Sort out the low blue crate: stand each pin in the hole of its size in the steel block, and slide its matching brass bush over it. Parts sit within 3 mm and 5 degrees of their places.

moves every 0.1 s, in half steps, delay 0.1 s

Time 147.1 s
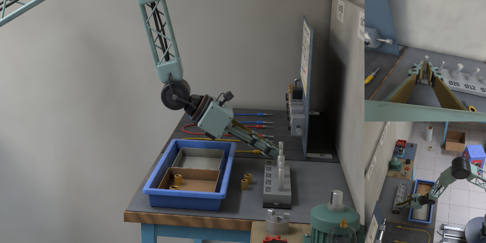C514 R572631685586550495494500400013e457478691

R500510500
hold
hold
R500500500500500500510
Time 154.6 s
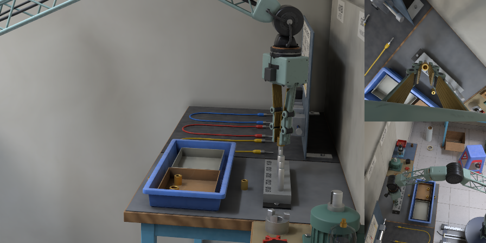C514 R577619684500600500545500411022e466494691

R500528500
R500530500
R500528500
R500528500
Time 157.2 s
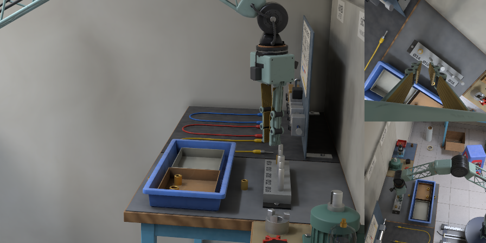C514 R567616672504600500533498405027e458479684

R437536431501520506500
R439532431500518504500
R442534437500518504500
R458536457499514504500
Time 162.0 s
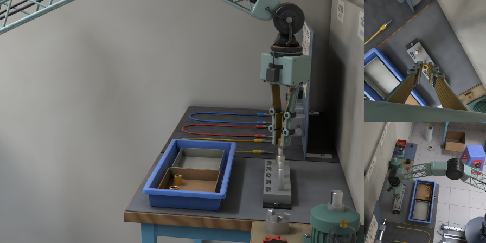C514 R575616670500600500562500422018e465492683

R500506500
R500514500
R500520502
R500520502
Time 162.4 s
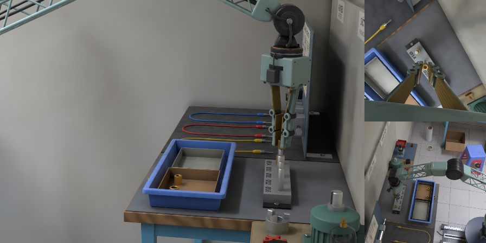C514 R575618670500600500562500422018e465493683

R500524500
R500528500
R500530500
R500530500
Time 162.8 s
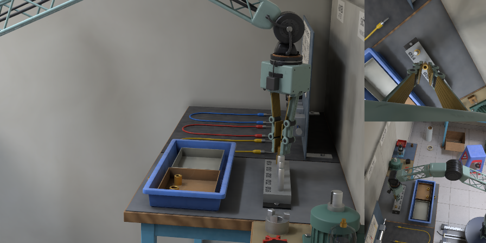C514 R575623670500600500562500422018e466495683

R500530500
R498530500
R500528500
R500524500
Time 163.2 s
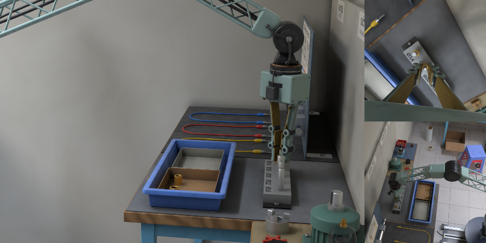C514 R575630670500600500562500422018e468499682

R500514500
hold
hold
R500500500500500500510
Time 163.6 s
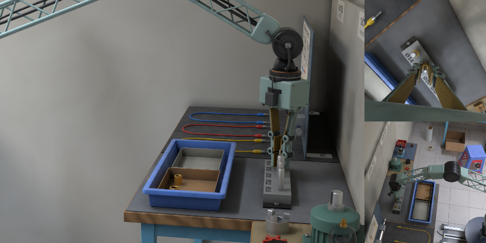C514 R575633670500600500562500422018e468500682

R500500500500500500508
hold
hold
hold
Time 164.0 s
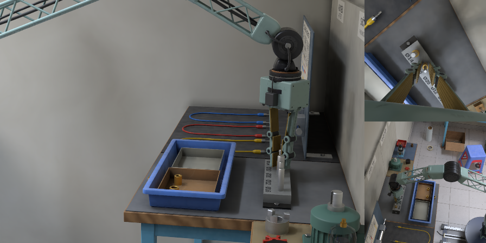C514 R575633670500600500562500422026e468500682

hold
R500468500
R496438497
R466436484500502500500
R436464470500506502500
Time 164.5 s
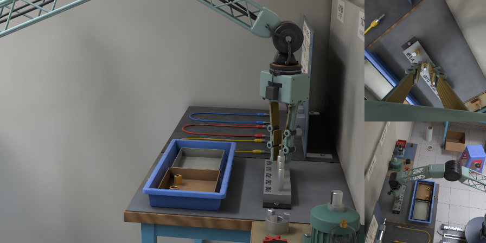C514 R575626670500600500562500422026e466496682

R414486458500508502500
R406498453500508502500
R401506452500510504500
R401504452501510506508
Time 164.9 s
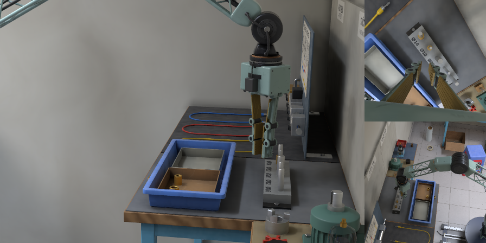C514 R558622661501600500558499419026e456478677

R401506452501510506500
R401506452500510504505
R401506452500512504500
R401506452500512504500
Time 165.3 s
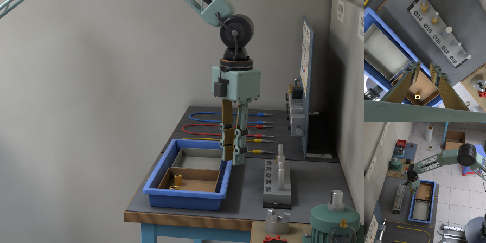C514 R534623649501600500551500414034e443462668

R403506452500512502500
R403506452498512502500
R401506452498512502500
R408510455498512502500
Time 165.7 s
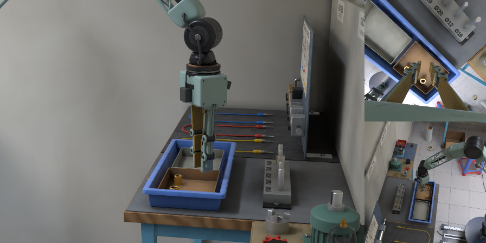C514 R515624639502600500543499410031e435455663

R429518464500510504503
R457528479501506506500
R481522490
R494508499
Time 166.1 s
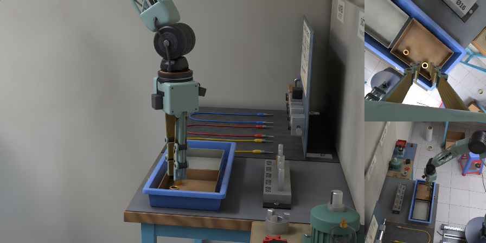C514 R499628631502600501537500407035e429451657

R500500500
hold
hold
hold
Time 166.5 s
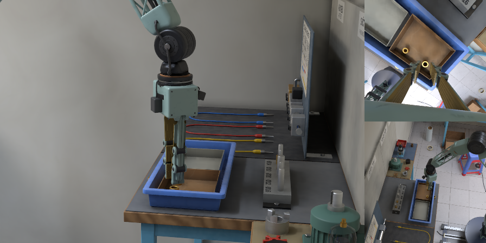C514 R499629631500600500537500407034e430452656

R500514500
R500528500
R502532500
R500528500
